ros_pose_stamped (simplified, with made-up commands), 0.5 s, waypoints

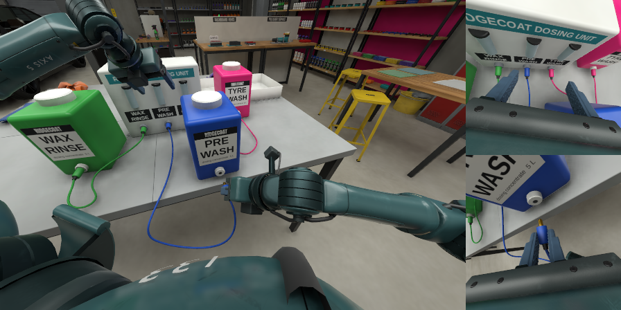R 334 111 41, 29 66 -69, 48 -72 -49, 17. L 507 407 223, 64 19 -75, 41 -90 12, 85. Base. Head 18 42. Camera 109 26 387, 71 23 -67, 31 -95 0
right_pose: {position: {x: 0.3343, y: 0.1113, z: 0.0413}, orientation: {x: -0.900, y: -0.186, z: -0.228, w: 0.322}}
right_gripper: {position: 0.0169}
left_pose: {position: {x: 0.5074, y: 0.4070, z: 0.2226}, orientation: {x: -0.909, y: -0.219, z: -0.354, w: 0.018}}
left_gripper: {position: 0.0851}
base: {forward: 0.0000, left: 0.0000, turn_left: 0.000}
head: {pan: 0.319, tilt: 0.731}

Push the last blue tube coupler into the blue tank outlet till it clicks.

right_pose: {position: {x: 0.3340, y: 0.1112, z: 0.0418}, orientation: {x: -0.900, y: -0.187, z: -0.228, w: 0.322}}
right_gripper: {position: 0.0000}
left_pose: {position: {x: 0.4836, y: 0.2988, z: 0.2750}, orientation: {x: -0.947, y: -0.059, z: -0.316, w: 0.006}}
left_gripper: {position: 0.1100}
base: {forward: 0.0002, left: 0.0001, turn_left: 0.000}
